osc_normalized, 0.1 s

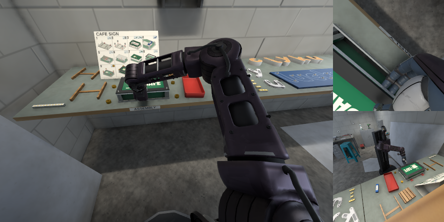R 633 -180 884, 89 -33 -31, -29 11 -95, 23, tips 13 22 105, 17 57 105, 3 57 105, -10 58 102, -23 59 92. Base. Head -28 42. Camera 125 -41 1208, 66 -35 -67, -47 -89 0

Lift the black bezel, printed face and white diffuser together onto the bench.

[0.003, -0.002, 0.031, 0.000, 0.000, 0.000, 0.43, 0.000, 0.000, 0.000, 0.000, -0.008, 0.000, 0.000, 0.000, 0.000, 0.000, 0.000, 0.000, 0.000, 0.000, 0.000, 0.000, 0.000, 0.000, 0.000, 0.000]
